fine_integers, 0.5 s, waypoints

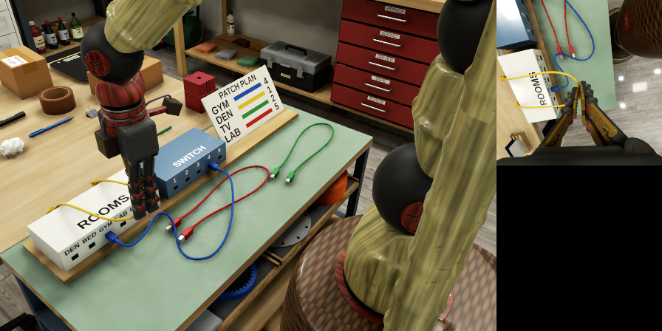R 434 162 165, 0 -1 -100, -98 18 0, 4. Base. Camera -49 496 670, 48 -64 -60, -79 -61 0
43396,16189,16516,20128,-24106,98,365,0,0,0

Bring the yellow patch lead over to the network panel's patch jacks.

41563,16269,9011,20146,-24117,67,0,-28,0,-2
